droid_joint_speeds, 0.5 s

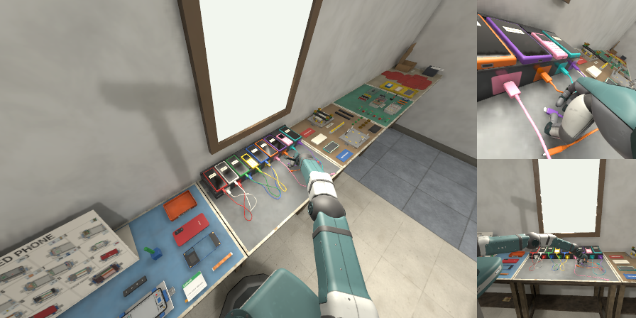R joints -40 87 32 21 23, 653 533 4, -9 23 -97, 93 38 0, 8, tips 18 30 106, 18 64 108, 6 43 74. Torso joints 698. Base. Head 52 50. Camera -12 234 825, 40 51 -77, 79 -62 0

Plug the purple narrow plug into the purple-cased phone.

[0.00, 0.07, -0.09, 0.02, -0.02, 0.96, 0.001, 0.011, 0.000, 0.003, -0.010, 0.000, 0.000, 0.000, 0.000, 0.000, 0.000, 0.000, 0.000, 0.00, 0.00]
